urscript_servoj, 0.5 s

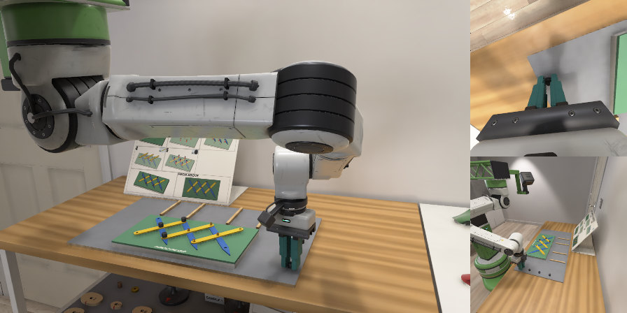R joints 91 94 -117 108 -95 63 -158, 631 -259 28, 0 0 -100, 8 100 0, 13. Torso joints 415. Base. Camera -76 -484 461, 87 43 -25, 44 -90 -4
servoj([1.5803, 1.6356, -2.0392, 1.8776, -1.6554, 1.1050, -2.7594])
rq_move(220)
set_torso([0.415])
set_base([0.000, 0.000, 0.0000])

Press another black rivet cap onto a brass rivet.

servoj([1.5430, 1.7063, -1.9562, 2.0419, -1.6251, 1.1668, -2.5780])
rq_move(255)
set_torso([0.413])
